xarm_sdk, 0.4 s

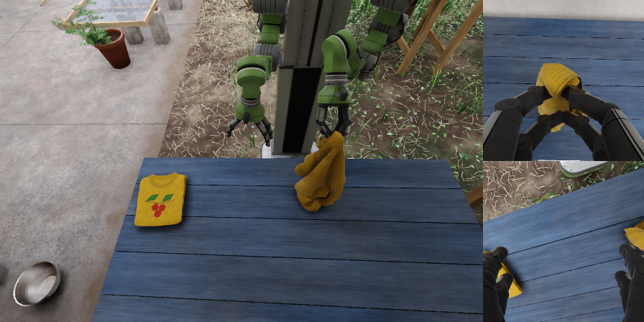R 426 -264 1070, 8 -4 -100, 26 97 -2, 126, tips 18 -74 147, 18 74 147, -18 74 147, -18 -74 147. L 482 -3 1143, 65 1 -76, 1 -100 0, 0, tips 18 2 147, 18 -13 147, -18 -5 147, -18 5 147. Base. Camera 984 -219 1750, -55 -8 -83, -6 100 -6
right.set_servo_cartesian([426.3, -263.6, 1070.2, -178.7, 4.8, 165.0])
right.set_gripper_position(850)
right.move_thumb(18.4, -73.8, 146.7)
right.move_index(18.4, 73.7, 146.7)
right.move_middle(-18.4, 73.7, 146.7)
right.move_ring(-18.4, -73.7, 146.7)
left.set_servo_cartesian([481.7, -3.1, 1142.6, 179.8, -40.5, 0.8])
left.set_gripper_position(0)
left.move_thumb(18.3, 1.6, 146.9)
left.move_index(18.4, -13.1, 147.3)
left.move_middle(-18.4, -4.7, 146.6)
left.move_ring(-18.4, 4.6, 146.6)
base.move(0.0, 0.0, 0.0)

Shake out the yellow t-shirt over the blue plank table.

right.set_servo_cartesian([426.3, -263.7, 1070.2, -178.7, 4.8, 165.0])
right.move_middle(-18.4, 73.6, 146.7)
left.set_servo_cartesian([499.3, 11.3, 1200.2, 179.8, -48.1, 0.8])
left.move_thumb(18.4, -25.7, 128.5)
left.move_index(18.4, 27.9, 121.6)
left.move_middle(-18.4, 32.5, 120.2)
left.move_ring(-18.4, -32.5, 120.2)
base.move(0.0, -0.1, 0.0)
